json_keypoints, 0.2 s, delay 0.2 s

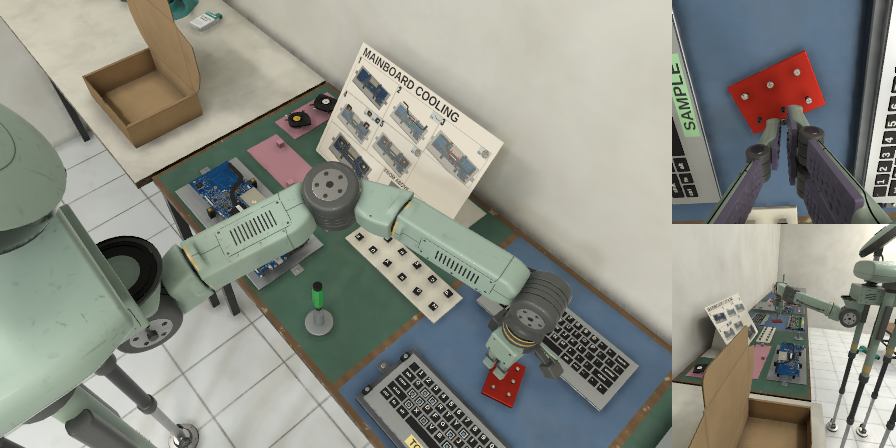R 681 -420 53, 0 0 -100, -100 7 0, 5. Base. Camera 227 -493 974, 38 45 -81, 76 -65 0
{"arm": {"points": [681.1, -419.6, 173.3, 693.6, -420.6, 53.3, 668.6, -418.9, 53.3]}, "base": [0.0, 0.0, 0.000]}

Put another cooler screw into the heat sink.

{"arm": {"points": [663.4, -346.2, 204.3, 674.4, -347.1, 84.3, 652.2, -345.6, 84.3]}}
